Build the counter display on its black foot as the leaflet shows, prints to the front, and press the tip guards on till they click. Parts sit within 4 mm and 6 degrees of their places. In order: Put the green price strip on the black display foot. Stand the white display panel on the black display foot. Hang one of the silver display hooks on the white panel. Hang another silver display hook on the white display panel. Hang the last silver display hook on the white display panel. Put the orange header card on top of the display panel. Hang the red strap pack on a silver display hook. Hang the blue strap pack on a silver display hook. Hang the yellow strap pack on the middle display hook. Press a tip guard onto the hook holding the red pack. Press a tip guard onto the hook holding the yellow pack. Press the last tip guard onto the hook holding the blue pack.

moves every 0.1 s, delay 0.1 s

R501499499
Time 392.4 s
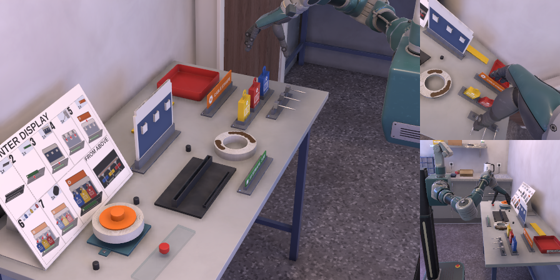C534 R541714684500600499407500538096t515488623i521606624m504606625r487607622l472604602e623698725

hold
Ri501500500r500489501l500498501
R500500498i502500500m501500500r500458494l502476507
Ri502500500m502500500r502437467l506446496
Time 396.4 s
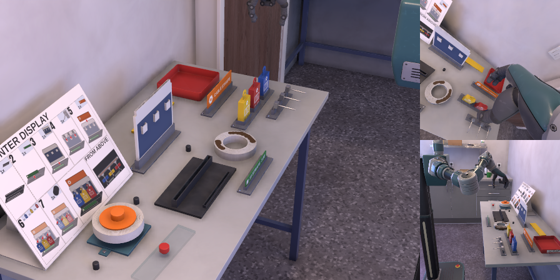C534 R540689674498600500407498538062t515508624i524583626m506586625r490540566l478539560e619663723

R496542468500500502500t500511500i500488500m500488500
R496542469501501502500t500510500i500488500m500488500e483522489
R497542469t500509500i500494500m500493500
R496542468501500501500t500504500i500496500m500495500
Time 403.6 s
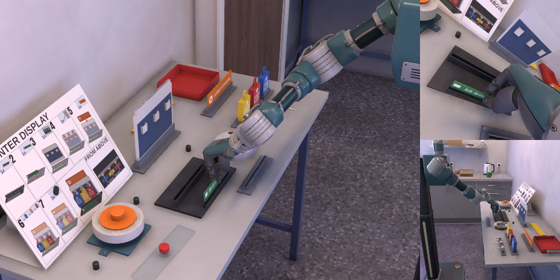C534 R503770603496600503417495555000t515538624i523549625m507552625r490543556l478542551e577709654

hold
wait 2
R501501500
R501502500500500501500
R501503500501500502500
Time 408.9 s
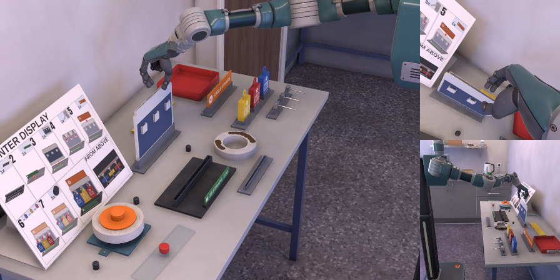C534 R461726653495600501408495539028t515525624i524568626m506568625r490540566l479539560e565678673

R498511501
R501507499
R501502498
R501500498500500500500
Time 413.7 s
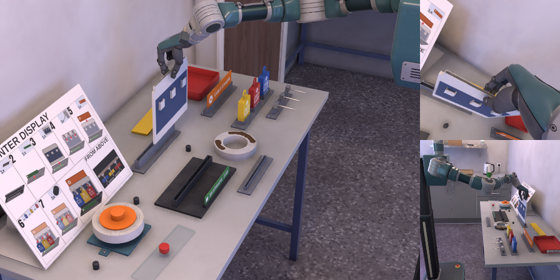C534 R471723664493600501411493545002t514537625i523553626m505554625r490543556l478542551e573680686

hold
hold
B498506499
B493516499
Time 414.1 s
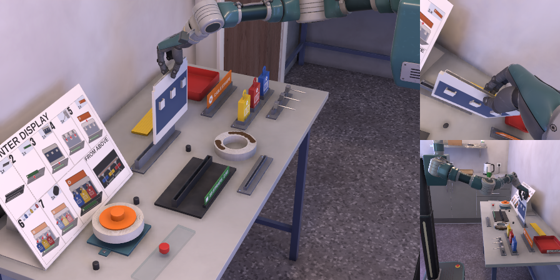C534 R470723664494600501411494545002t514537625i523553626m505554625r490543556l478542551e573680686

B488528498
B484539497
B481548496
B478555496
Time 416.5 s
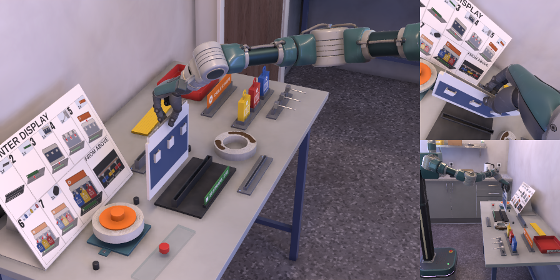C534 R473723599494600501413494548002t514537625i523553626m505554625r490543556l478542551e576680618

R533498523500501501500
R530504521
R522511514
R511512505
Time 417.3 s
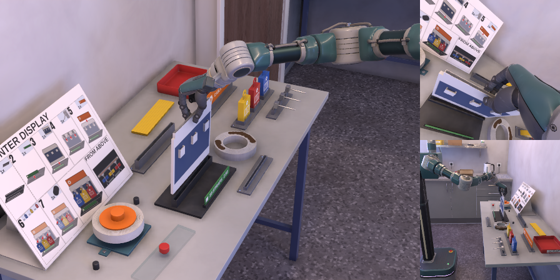C534 R487727610493600501413493549002t514537625i523553626m505554625r490543556l478542551e590685631

hold
hold
hold
R500499498
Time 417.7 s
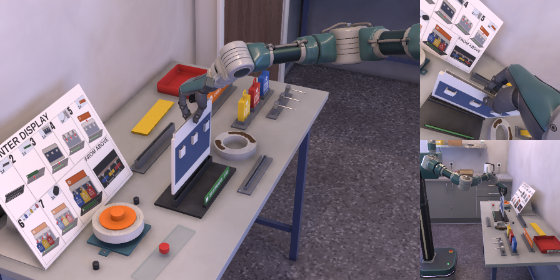C534 R487727610493600501413493549002t514537625i523553626m505554625r490543556l478542551e590685631

R500500498
R500501499500499499500m500492495
R500503499
R499503499500499498500
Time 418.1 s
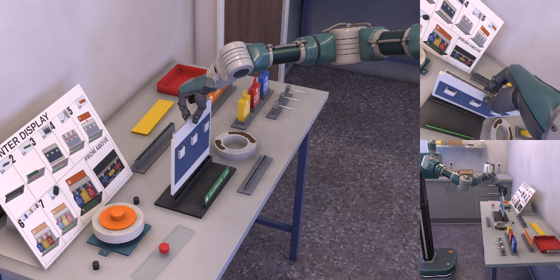C534 R487728610493600501413493549002t514537625i523553626m506554625r490543556l478542551e590685630

R499503499
R499503499500500499500e497497499
R501505499500500499500
R501506499
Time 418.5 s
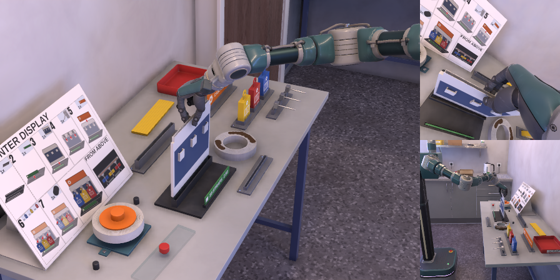C534 R487730610496600501412496548002t514537625i523553626m506554625r490543556l478542551e589685630

R501508498
R501513498
R501517499
R501518499
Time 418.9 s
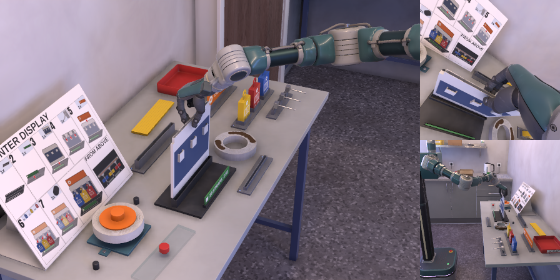C534 R486731610495600501412495548002t514536625i523552626m506554624r490543556l478542551e589685629

R502516499i499492497m500494498
hold
hold
hold
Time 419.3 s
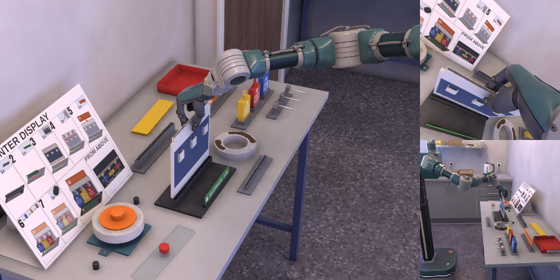C534 R486734610495600501412495548002t514536625i524552626m506554624r490543556l478542551e589686629

R502507498
R502505498
R502501498
R502497498t503517494i497492497
R502492498
R501488498
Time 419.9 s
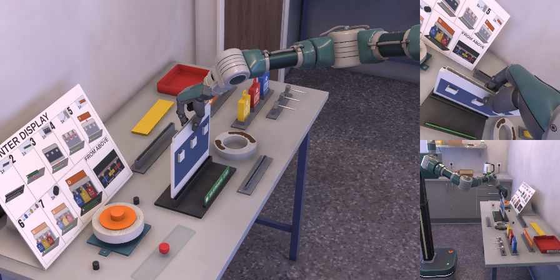C534 R486734610496600501412496548002t514536625i525553626m506554624r490543556l478542551e589686629

R501487499
R501490499
R501493499
R501496498
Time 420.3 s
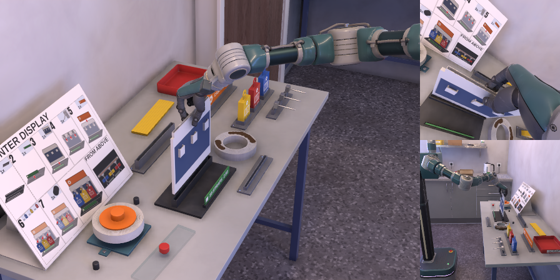C534 R487730610496600501412496548002t514537625i524553626m506554625r490543556l478542551e589685630

hold
hold
hold
hold
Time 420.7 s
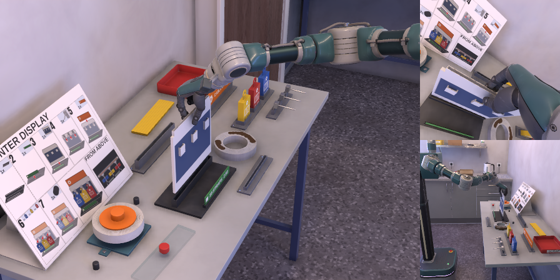C534 R487729610496600501412496548002t514537625i524553626m506554625r490543556l478542551e589684630

hold
hold
hold
R500500499
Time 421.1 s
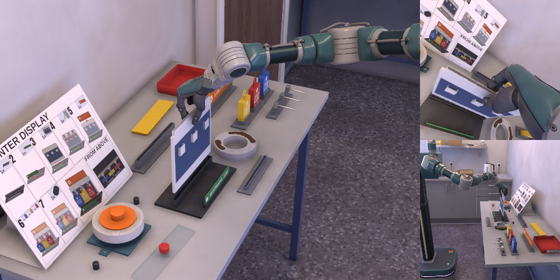C534 R487729610496600501412496548002t514537625i524553626m506554625r490543556l478542551e589684630

R500501499500499500500
R501504498
R501505499
R501505499501500500500
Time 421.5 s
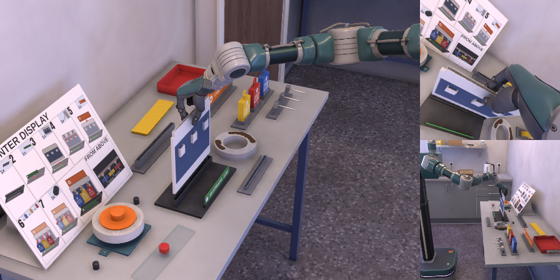C534 R487730610496600501412496547002t514537625i524553626m506554625r490543556l478542551e589685630

R501503498
hold
hold
R500499499
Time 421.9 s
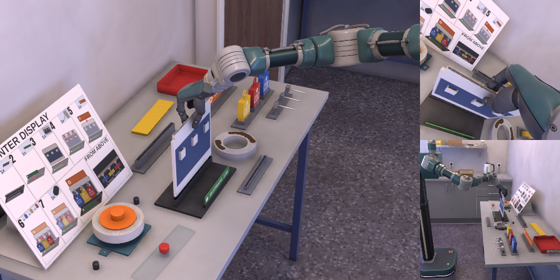C534 R487732610496600501412496547002t514537625i524553626m506554625r490543556l478542551e589686629

hold
hold
R501499498
R501500499
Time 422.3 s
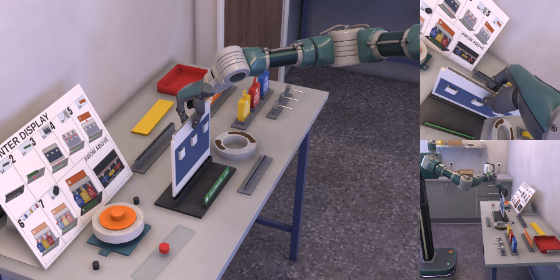C534 R486732610496600501412496547002t514537625i524553626m506554625r490543556l478542551e589686629

R501502499501499499500
R501503499
R500503498t504518494
R501503498
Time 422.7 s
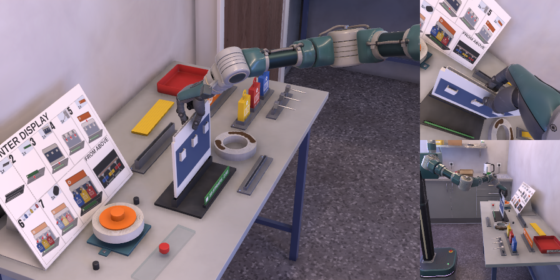C534 R487733611497600502411496546002t514537625i524553626m506554625r490543556l478542551e589686629

R501502499
R501501499
hold
hold
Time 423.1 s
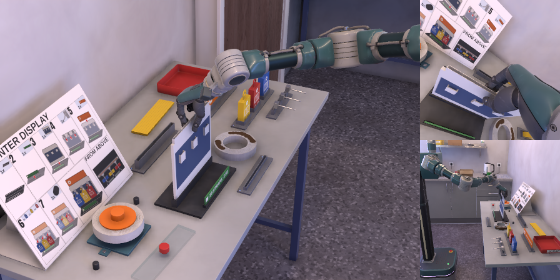C534 R487734611497600502411496546002t515537625i524553626m506554625r490543556l478542551e589687629

hold
R500500498
R501501498
R501504498500499501500
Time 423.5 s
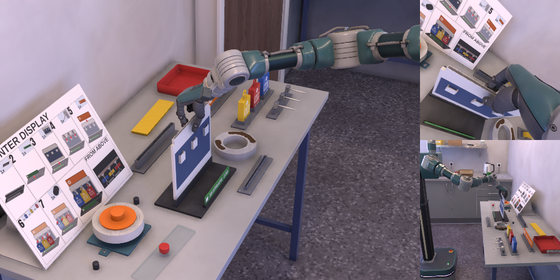C534 R487735611497600502411496546002t515537625i524553626m506554625r490543556l478542551e589687629

R501506499
R501508499e500500500
R501508499
R500506499
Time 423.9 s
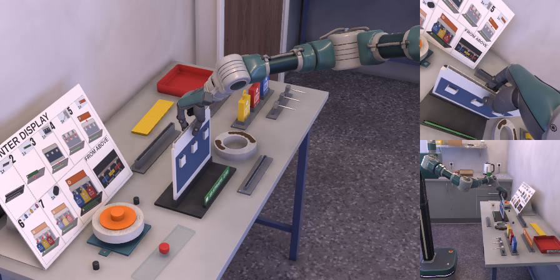C534 R487738610496600502411496546002t515537625i524553626m506554625r490543556l478542551e589688629

R501504498
hold
hold
hold
R500500499t502513495i498493497m499495498
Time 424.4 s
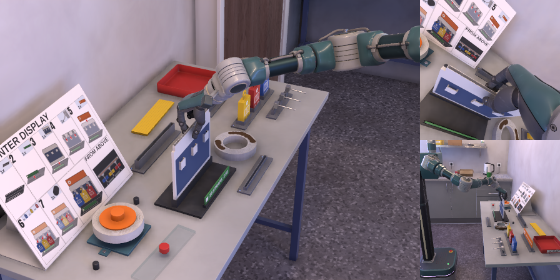C534 R487740610496600502411496546002t515537625i524553626m506554625r490543556l478542551e589688628

Rt501504499i499498499m500498499
R501500499t500499500i500501500m500501500
Rt500499500i500501500
Rt500499500i500502500m500502500
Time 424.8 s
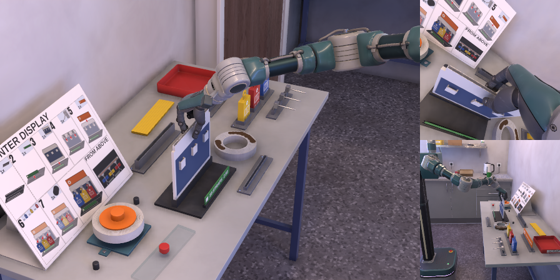C534 R487740610496600502411496546005t514535625i524555626m506555625r490543556l478542551e589688628

Rt500498500i500502500m500503500
Rt501495500i500507500m500506500r500499501l500499501
Rt501497499m500504500r500499502
Rt500499499r500498506l500499504
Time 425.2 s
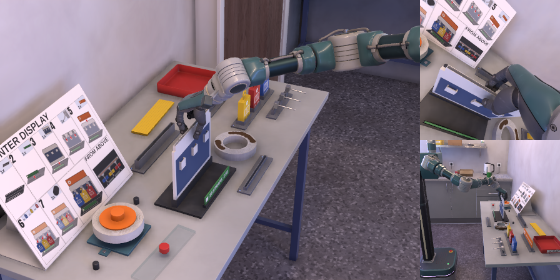C534 R487740611496600502411496546013t515532625i524559626m506560625r490543556l478541551e589688628

Rr500499504
Rt500501500i500500499r500499507l501499506
Rr500499505
Rr500499503l501499504
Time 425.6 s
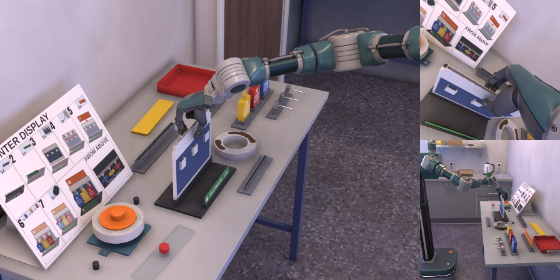C534 R487740611496600502411496546015t515532624i524561625m506561625r490541563l478540557e589688628

Rr500500502
Rr500500501
hold
R501496499
R501491499
R500484498
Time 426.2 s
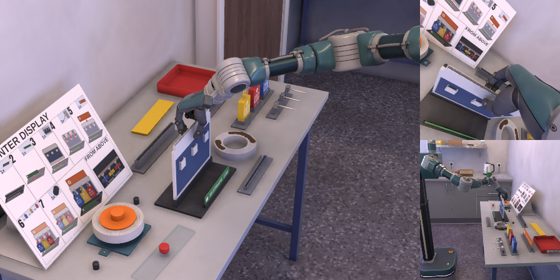C534 R487739611496600502411496546014t515532624i524562625m506561625r490540566l479539560e589688628

R500480498
R501480498
R501485499
R501492499
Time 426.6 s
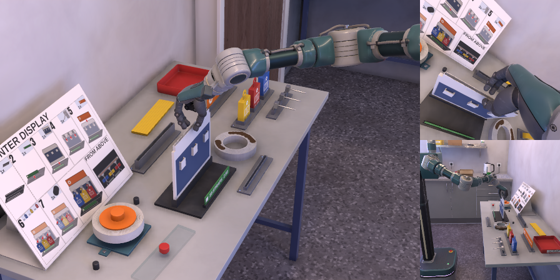C534 R487732610496600502411496546014t515532624i524562625m506561625r490540566l479539560e589685629

hold
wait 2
Rt500499500i500502501
Rt499490502i499513503m499494496
Rt499474503i498528503m499482476
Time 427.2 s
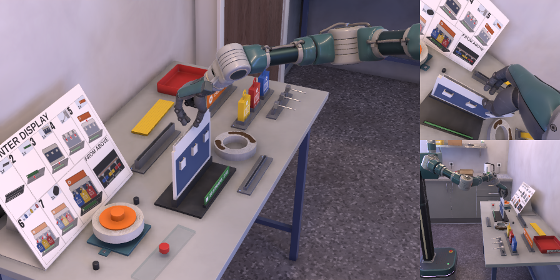C534 R487730610496600502411496546015t515532624i524562625m506561625r490540566l479539560e589685630

Rt500463500i495535499m500483460
Rt501467496i493529495m501492460
Ri494516496m501499478
hold
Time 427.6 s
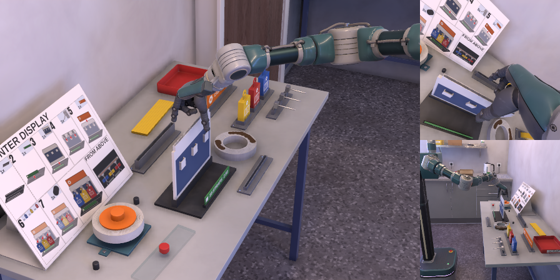C534 R487730610496600502411496546059t515496625i519599626m506542585r490540566l479539560e589685630

Rm500501496
hold
hold
hold
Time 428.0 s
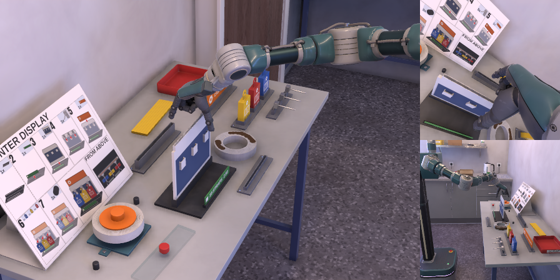C534 R487730610496600502411496546072t515488623i516605624m506544575r490540566l479539560e589685630

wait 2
R504499505500502501500t500508502i499493502
R508499513499505503500t500514502i499487502
R515499526498510505500t500516501i500485501
R521500535498513507500t500511500i500489500e527503518
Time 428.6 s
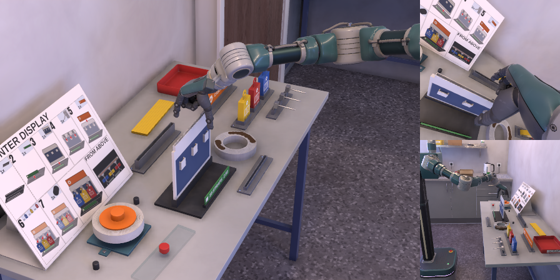C534 R489730614493600501414494550056t515498625i515595626m506544574r490540566l479539560e591685631

R525501540498515508500t500509499i500491499e531503519
R527503541497516508500t500511500i500489500e533505517
R528506539497517509500t500513500i500488500e534507514
R529509537498517509500t500502500i500498500e534507512
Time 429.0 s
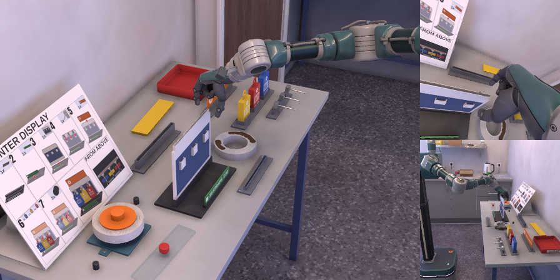C534 R499731632482598500429487569035t515512624i515581625m506544574r490540566l479539560e604687639

R531512535498517509500t500506499i500494499m500500498r500500499l500500499e534507510
R531513535497517509500t500501500i500496500m500499500r499500500l500501500
R531514534497516509500t500503500r500500501l500500501
R531514534497516509500m500500501r500500501l500500501
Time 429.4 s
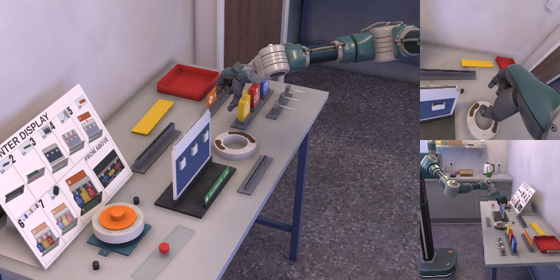C534 R511736648469595502450482585026t515518624i515574625m506543574r490540566l479539559e619690644

R530513534497517508500t501508499i501492499m500501499r500500498l500500499
R530513535498517508500t500501500i500498500m500501500r500500499l500500499e524501503
R529514535498517509500t500506499i500494499m500500499r500500499e522500503
R529514535497517509500t499498500i499504500m500500501r500500501l501500501
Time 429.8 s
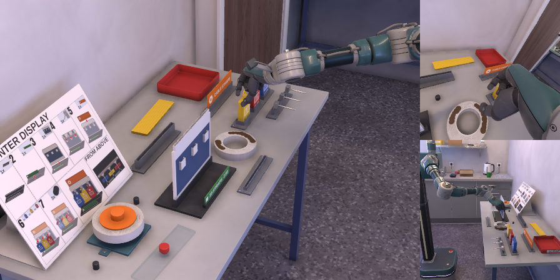C534 R524742664458591507475481595021t515522624i516570625m506544574r490540565l478539559e631692645

R529514534497517509500
R529514534498517509500t500497501
R528514534498516509500
R528514535497517508500e512501499
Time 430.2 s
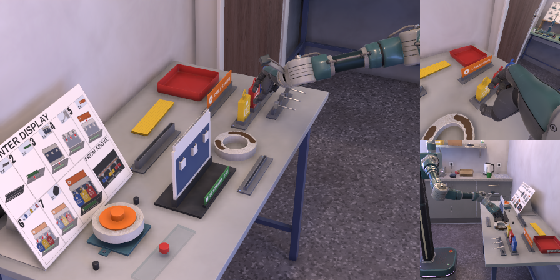C534 R535749679449585515502484599023t515520624i515573625m506544574r490540566l479539560e640693646

R528514534497517508500e509501499
R528514534497517509500e508503498
R528514533498516509500e505504498
R526515531498515508500
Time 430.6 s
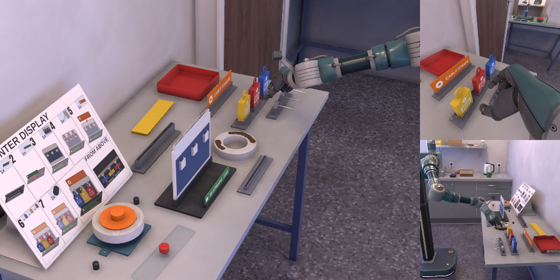C534 R547755695443579524528491596024t515520625i515573625m506544574r490540566l479539560e645693645

R520518524498512506500
R514520516499509504500
R507517507500505502500
R503512501
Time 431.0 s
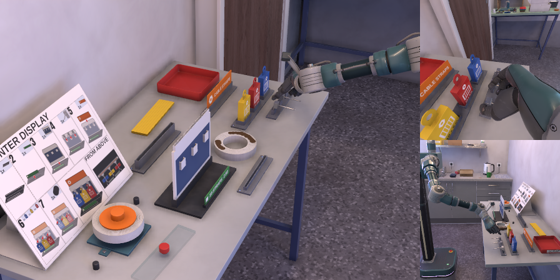C534 R555763705441575531543496590024t515520625i515573625m506544574r490540566l479539560e645697643

R501506498500500500500
hold
R501499499
hold
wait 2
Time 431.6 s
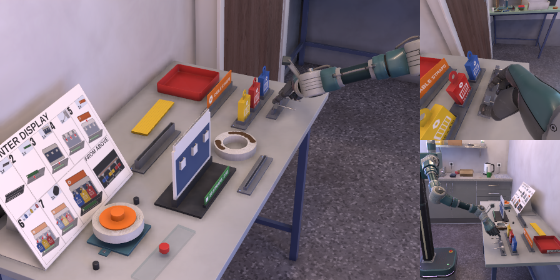C534 R555766705441575531543496590024t515520625i515573625m506544574r490540566l479539560e644699642

R500498499
R500498500
hold
R500499499
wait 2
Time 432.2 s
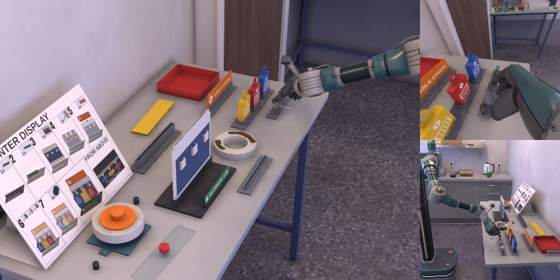C534 R555765706441575531543496590024t515520625i515573625m506544574r490540566l479539560e644698642

R501502498t500506500i500496500
R501505498
R501510499t500506500i500496500
R500513499501501500500t500505500i500496500
R500513498t500505500i500496500
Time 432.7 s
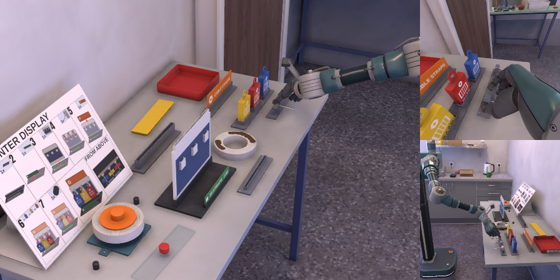C534 R555768706441575531543496590016t515526625i515570625m506544574r490540566l479539560e643700641

R501510498t500505500i500496500
R501505499t500504500i500496500
R501501499t500505500i500496500
Rt500505500i500496500
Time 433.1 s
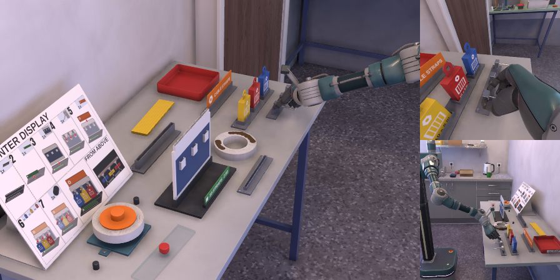C534 R555773706442574532544496590008t515532625i515565625m506544574r490540566l479539560e641703639

Rt499500500i500495500
Rt501513495i502487496m500500499r500500499l500500499
Rt503527488i505474489m500500497r500500497l500500497
Rt505538480i507466481
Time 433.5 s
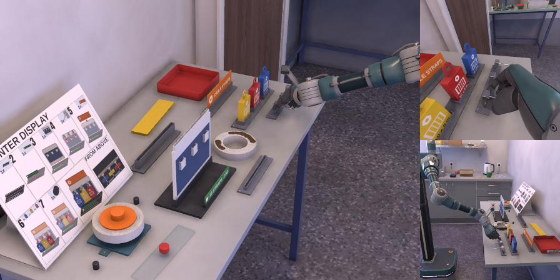C534 R555773706442574532544496590005t515533625i515562626m506544574r490540566l479539560e641703639

Rm500500497r500500497l501500497
Rt505537481i507466482m500500497r500500497
R501497499m500500497l501501498
R501493499i507465481m500500497r500500497l500500498
